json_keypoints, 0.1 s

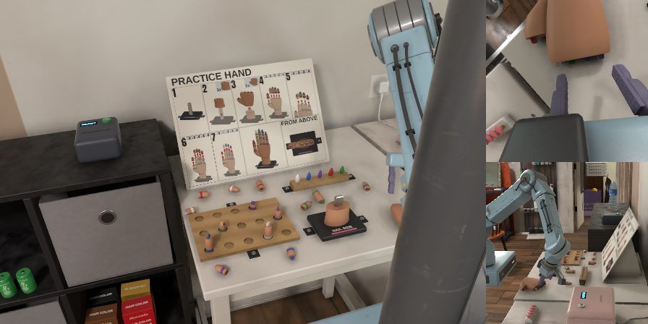R 426 -250 46, -41 21 -89, 44 90 1, 57. Base. Camera -216 359 608, 83 -23 -51, -28 -96 -3
{"arm": {"points": [475.5, -275.3, 151.8, 409.0, -284.5, 45.1, 442.9, -215.2, 46.0]}, "base": [0.0, 0.0, 0.000]}

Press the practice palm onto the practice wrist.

{"arm": {"points": [475.1, -274.8, 151.9, 408.7, -284.2, 45.2, 442.3, -214.8, 46.0]}, "base": [0.0, -0.1, 0.000]}
